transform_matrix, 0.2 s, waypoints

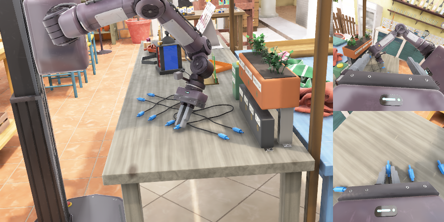R 417 -326 827, -49 -28 -82, -50 87 0, 13. L 450 79 1235, -6 -98 -19, -98 2 19, 110. Base. Camera 158 -1510 1342, 17 92 -36, 98 -21 -8
right matrix: -0.716 -0.496 -0.491 0.417 -0.407 0.868 -0.284 -0.326 0.567 -0.003 -0.823 0.827; gripper: 0.013
left matrix: 0.177 -0.982 -0.057 0.450 -0.201 0.021 -0.979 0.079 0.963 0.185 -0.194 1.235; gripper: 0.110
base: 0.000 0.000 0.000

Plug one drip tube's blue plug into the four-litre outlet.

right matrix: -0.676 -0.591 -0.441 0.418 -0.495 0.807 -0.322 -0.329 0.546 0.001 -0.838 0.844; gripper: 0.000
left matrix: 0.177 -0.982 -0.057 0.449 -0.202 0.020 -0.979 0.079 0.963 0.185 -0.195 1.235
